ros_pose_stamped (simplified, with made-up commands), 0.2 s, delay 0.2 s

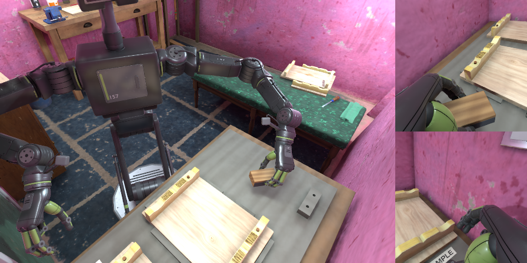R 563 -242 178, 41 30 -86, 83 -50 23, 56, tips 15 11 124, 23 82 125, 7 82 126, -10 40 66, -22 39 60. L 527 409 109, -4 -44 -90, -99 10 -1, 44, tips 15 -16 124, 23 -74 125, 6 -75 125, -10 -42 56, -22 -42 51. Base. Camera 910 17 797, -68 24 -69, 32 95 1
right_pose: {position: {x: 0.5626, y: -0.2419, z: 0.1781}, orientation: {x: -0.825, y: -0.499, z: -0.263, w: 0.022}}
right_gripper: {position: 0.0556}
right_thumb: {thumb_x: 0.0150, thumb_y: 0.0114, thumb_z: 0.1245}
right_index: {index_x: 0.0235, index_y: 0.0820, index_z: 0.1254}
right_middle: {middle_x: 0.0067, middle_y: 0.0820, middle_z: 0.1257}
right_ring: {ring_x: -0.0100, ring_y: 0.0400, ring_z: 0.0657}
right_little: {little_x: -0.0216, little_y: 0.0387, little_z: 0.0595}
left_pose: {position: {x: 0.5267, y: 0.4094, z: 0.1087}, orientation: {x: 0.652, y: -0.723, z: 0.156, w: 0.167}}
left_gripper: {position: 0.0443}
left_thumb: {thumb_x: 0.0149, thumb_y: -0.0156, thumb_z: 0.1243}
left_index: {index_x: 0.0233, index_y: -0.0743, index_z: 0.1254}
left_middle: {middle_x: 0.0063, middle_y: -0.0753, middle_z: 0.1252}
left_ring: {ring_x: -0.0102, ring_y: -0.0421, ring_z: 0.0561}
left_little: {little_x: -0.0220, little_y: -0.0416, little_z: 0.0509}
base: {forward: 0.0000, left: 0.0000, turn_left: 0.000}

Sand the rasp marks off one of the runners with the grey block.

right_pose: {position: {x: 0.5632, y: -0.2419, z: 0.1777}, orientation: {x: -0.825, y: -0.499, z: -0.263, w: 0.023}}
right_gripper: {position: 0.0560}
right_thumb: {thumb_x: 0.0152, thumb_y: 0.0112, thumb_z: 0.1245}
right_index: {index_x: 0.0236, index_y: 0.0824, index_z: 0.1256}
right_middle: {middle_x: 0.0067, middle_y: 0.0819, middle_z: 0.1258}
right_ring: {ring_x: -0.0100, ring_y: 0.0400, ring_z: 0.0659}
right_little: {little_x: -0.0216, little_y: 0.0392, little_z: 0.0597}
left_pose: {position: {x: 0.6029, y: 0.3395, z: 0.1123}, orientation: {x: 0.742, y: -0.629, z: 0.177, w: 0.151}}
left_gripper: {position: 0.0297}
left_thumb: {thumb_x: 0.0170, thumb_y: -0.0440, thumb_z: 0.1181}
left_index: {index_x: 0.0218, index_y: -0.0589, index_z: 0.1221}
left_middle: {middle_x: 0.0060, middle_y: -0.0619, middle_z: 0.1216}
left_ring: {ring_x: -0.0106, ring_y: -0.0424, ring_z: 0.0558}
left_little: {little_x: -0.0217, little_y: -0.0415, little_z: 0.0506}
